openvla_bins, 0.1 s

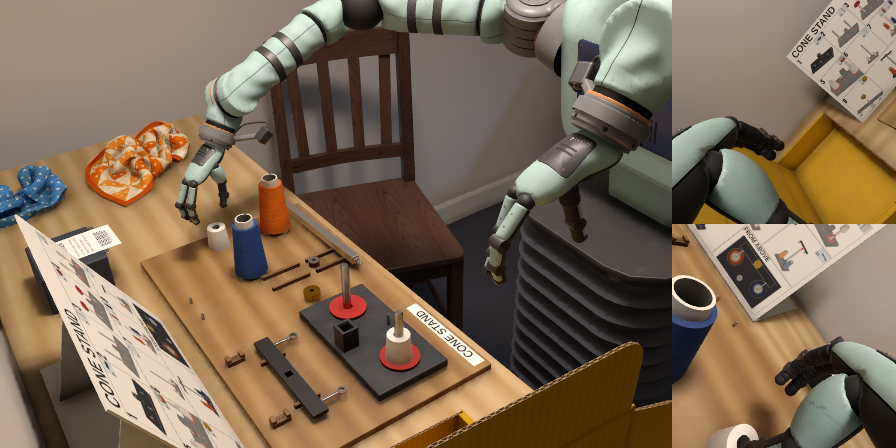R -224 -25 1259, 7 84 53, -69 43 -58, 52, tips 12 7 104, 20 72 105, 5 71 105. L 185 24 657, 7 84 54, 88 -30 36, 81, tips 13 10 103, 18 -89 104, 3 -90 105. Base. Camera 747, -6 -84 -54

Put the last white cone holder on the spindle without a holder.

127 128 130 128 127 127 166 128 128 128 128 128 128 128 128 128 128 128 128 128 128 128 255 128 128 128 128 128 128 128 128 128 128 128 128
